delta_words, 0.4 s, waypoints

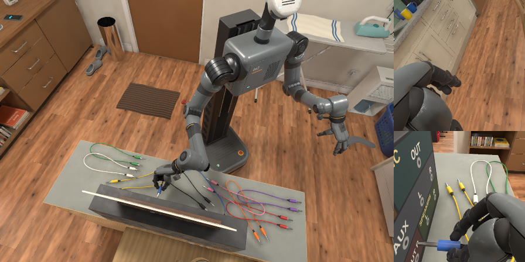R -120 967 291, -15 84 -52, -88 13 45, 2, tips 17 34 123, 25 59 124, 6 45 63, -14 43 56. L 709 911 509, 0 100 0, -50 0 87, 96, tips 17 13 122, 29 -106 123, 6 -107 125, -18 -107 121. Base. Camera 1076, 4 85 52, 100 -5 0

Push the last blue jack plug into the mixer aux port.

R left 4 near 20 tipaway 1 ccw 1 close 2t501507498i499494498m500500500r500500500 L right 0 B500500500
